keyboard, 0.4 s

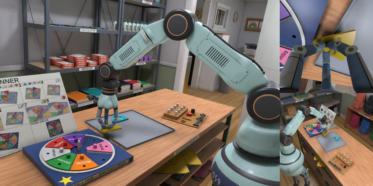R -107 438 957, 0 100 0, 75 0 66, 9, tips 0 -12 146, 10 6 146, -13 7 146. Base. Camera 502, 3 27 96, 100 -10 0

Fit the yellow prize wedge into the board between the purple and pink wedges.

> a38 r10 s78 q3 x9
